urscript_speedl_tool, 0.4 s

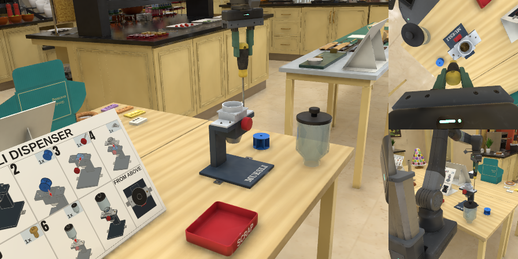R 131 205 1138, 0 100 0, -94 0 -34, 31. Base. Camera 1325, -2 36 93, 100 6 0

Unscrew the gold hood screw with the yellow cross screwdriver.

speedl(in_tool([0.000, -0.002, -0.015, -0.01, 0.01, -1.02]), a=5)
rq_move(254)
set_base([0.000, 0.000, 0.000])
